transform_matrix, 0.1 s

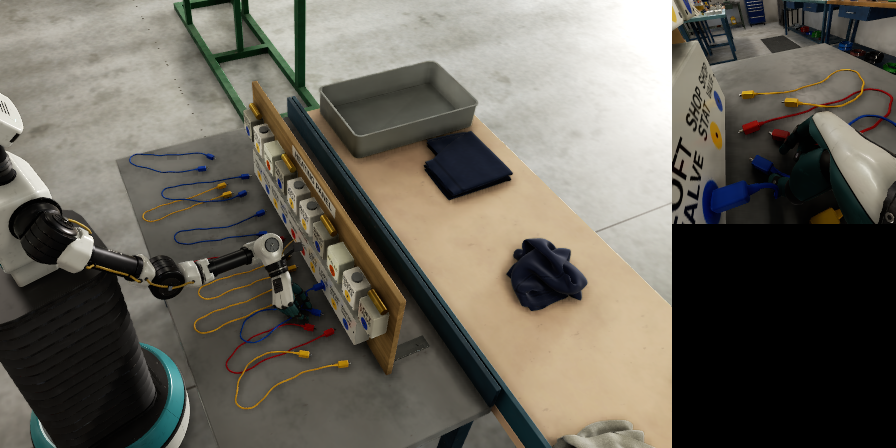R 530 -523 16, 40 -51 -76, -78 -62 0, 18, tips 15 23 124, 15 68 126, 6 44 74, -10 40 65, -21 40 59. Base. Camera -146 -1343 1506, 47 50 -72, 75 -66 4
matrix: 0.472 -0.783 0.404 0.530 -0.599 -0.621 -0.506 -0.523 0.647 -0.003 -0.763 0.016; gripper: 0.018; thumb: 0.015 0.023 0.124; index: 0.015 0.068 0.126; middle: 0.006 0.044 0.074; ring: -0.010 0.040 0.065; little: -0.021 0.040 0.059
base: 0.000 0.000 0.000

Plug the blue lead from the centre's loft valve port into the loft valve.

matrix: 0.472 -0.784 0.404 0.530 -0.599 -0.621 -0.506 -0.523 0.647 -0.003 -0.762 0.017; gripper: 0.019; thumb: 0.015 0.022 0.124; index: 0.015 0.068 0.125
